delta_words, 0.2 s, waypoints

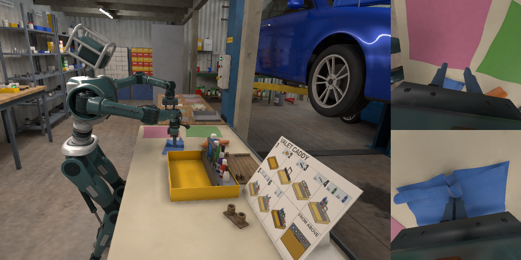R -111 571 1406, 0 100 -1, 2 -1 -100, 4. L -169 438 1662, -1 100 -1, 99 1 16, 40. Base. Camera 588, 1 31 95, 100 -4 0

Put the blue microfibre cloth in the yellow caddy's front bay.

R up 16 tipaway 0 open 1 L right 0
